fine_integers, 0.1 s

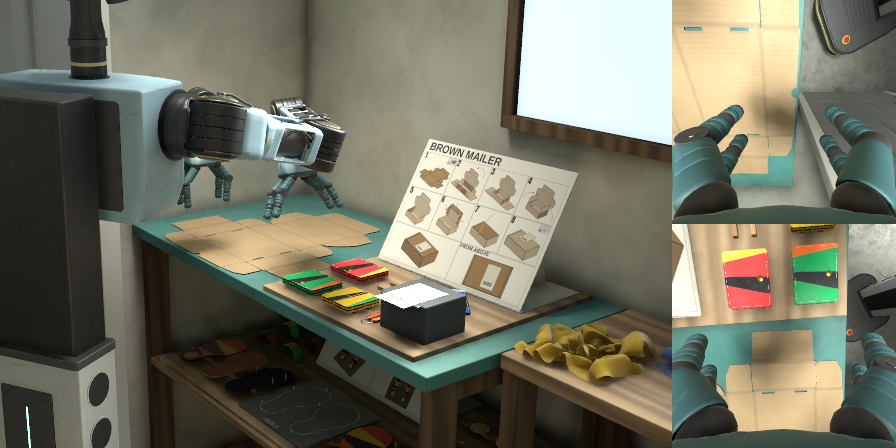R 542 -188 989, -17 -26 -95, -85 53 1, 112, tips 19 -82 121, 19 83 121, -19 83 121, -19 -83 121. L 569 82 986, 0 0 -100, -87 50 0, 84, tips 19 50 131, 19 -50 131, -19 -50 131, -19 50 131. Base. Camera -1302 -1018 1561, 89 36 -28, 38 -92 2
54242,-18764,98949,13862,-24947,2138,11170,1857,-8212,12074,1857,8264,12051,-1857,8264,12051,-1857,-8264,12051,56876,8179,98560,-15703,27171,39,8447,1860,5049,13086,1857,-5018,13095,-1857,-5018,13095,-1857,5018,13095,0,0,0

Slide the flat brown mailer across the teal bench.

54233,-18752,98954,13860,-24952,2150,11170,1857,-8282,12020,1857,8281,12015,-1857,8281,12015,-1857,-8281,12015,56867,8204,98558,-15705,27171,31,8433,1860,4980,13090,1857,-5063,13104,-1857,-5063,13104,-1857,5064,13104,375,-815,297
